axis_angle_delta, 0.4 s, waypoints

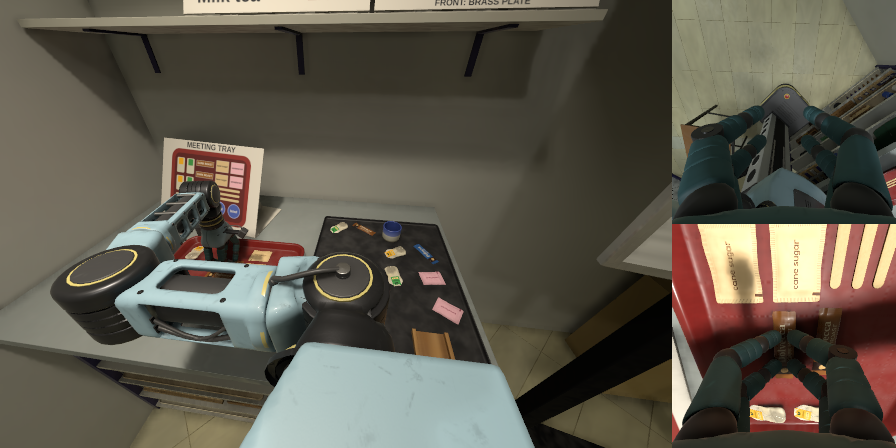R 440 -516 823, 0 0 -100, 1 100 0, 5, tips 19 -10 130, 19 11 130, -19 11 130, -19 -10 130. L 265 289 1070, 0 0 -100, 71 -70 0, 40, tips 19 28 131, 19 -28 131, -19 -28 131, -19 28 131. Base. Head -83 37. Camera 63 -86 1310, 9 -79 -60, -99 -12 0

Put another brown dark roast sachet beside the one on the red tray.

right position: 0.0 -0.1 -0.3; rotation: -0.26 -0.60 -0.76 0.2; gripper: 1.6; thumb: 0.0 -0.8 0.1; index: 0.0 0.7 0.1; middle: 0.0 0.7 0.1; ring: 0.0 -0.8 0.1
left position: 0.0 0.0 0.0; gripper: 4.0; thumb: 0.0 0.0 0.0; index: 0.0 0.0 0.1; middle: 0.0 0.0 0.1; ring: 0.0 0.0 0.1
base: -0.1 -0.1 0.0
head: 0.3 0.1
